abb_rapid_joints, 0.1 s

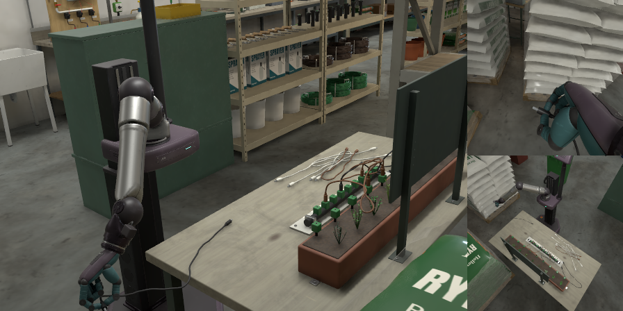R joints 42 65 -6 66 121 -24 -54, 523 -556 88, 39 -15 -91, -36 -93 0, 0, tips 18 36 105, 18 58 108, 7 45 63, -10 43 56, -22 42 50. Torso joints 738. Base. Camera 1399 -1027 845, -62 68 -38, 75 66 -6
MoveAbsJ [42.1,65.1,-6.0,66.3,120.9,-23.8,-53.5], vmax, fine, tool0;
g_MoveTo 0.1;
Set_thumb [17.9,36.3,105.5];
Set_index [18.4,57.6,107.5];
Set_middle [6.6,45.1,62.8];
Set_ring [-10.0,43.1,55.8];
Set_little [-21.8,41.9,50.5];
Set_torso [738.0];
Set_base [0.0,0.0,0.0];

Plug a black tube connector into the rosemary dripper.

MoveAbsJ [41.9,64.0,-5.8,67.3,120.9,-23.9,-53.7], vmax, fine, tool0;
g_MoveTo 0.0;
Set_thumb [20.4,51.9,95.3];
Set_index [22.3,41.4,96.8];
Set_middle [6.6,45.2,62.8];
Set_ring [-10.3,42.5,56.0];
Set_little [-21.2,41.5,50.8];
